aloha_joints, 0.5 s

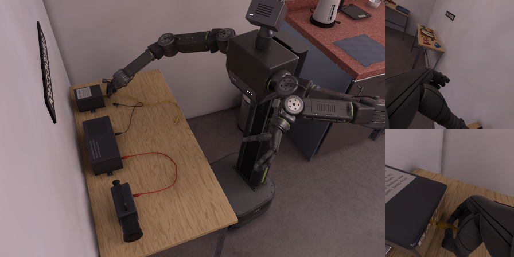R joints 67 52 -87 56 -133 62 -42, 608 -530 31, 48 3 -88, -24 -96 -17, 1, tips 12 29 90, 15 48 93, 6 38 53, -9 36 47, -18 35 43. L joints 55 114 -35 140 -125 61 -25, 433 401 425, 88 -29 -38, -25 -96 16, 81, tips 13 10 103, 18 -89 104, 3 -89 105, -11 -90 102, -24 -88 86. Torso joints 776. Base. Camera 922 799 1168, -38 -57 -73, -85 53 3
[0.954, 1.982, -0.608, 2.445, -2.180, 1.059, -0.436, 1.00, 0.013, 0.010, 0.103, 0.018, -0.089, 0.104, 0.003, -0.089, 0.105, -0.011, -0.090, 0.102, -0.024, -0.088, 0.086, 1.161, 0.905, -1.527, 0.985, -2.328, 1.084, -0.741, 0.01, 0.012, 0.029, 0.090, 0.015, 0.048, 0.093, 0.006, 0.038, 0.053, -0.009, 0.036, 0.047, -0.018, 0.035, 0.043, 0.776, 0.000, 0.000, 0.000]

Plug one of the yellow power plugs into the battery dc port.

[0.948, 1.975, -0.605, 2.441, -2.183, 1.063, -0.437, 1.00, 0.013, 0.010, 0.103, 0.018, -0.089, 0.104, 0.003, -0.089, 0.105, -0.011, -0.090, 0.102, -0.024, -0.088, 0.086, 1.166, 0.865, -1.523, 0.920, -2.318, 1.068, -0.769, 0.00, 0.019, 0.052, 0.074, 0.022, 0.023, 0.072, 0.005, 0.038, 0.053, -0.009, 0.036, 0.047, -0.018, 0.035, 0.044, 0.776, 0.000, 0.000, 0.001]
